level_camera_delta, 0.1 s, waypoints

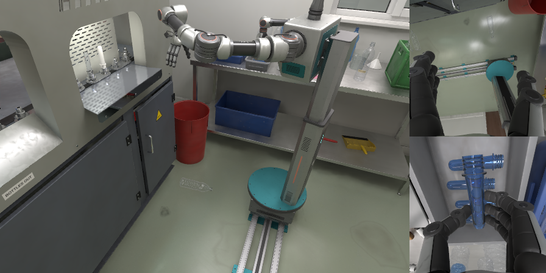R 481 702 2170, 0 100 -2, -93 1 36, 18, tips 0 -18 144, 23 17 146, 0 17 147, -23 17 146. L -119 516 1403, 0 100 0, 59 0 81, 126, tips 0 76 145, 23 -74 147, 0 -74 147, -23 -74 147. Base. Camera 1712, 2 59 81, 100 -3 0

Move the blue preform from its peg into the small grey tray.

R500540501503493500486t500516493i500491497m500492498r500492498 L500500500 B500500500
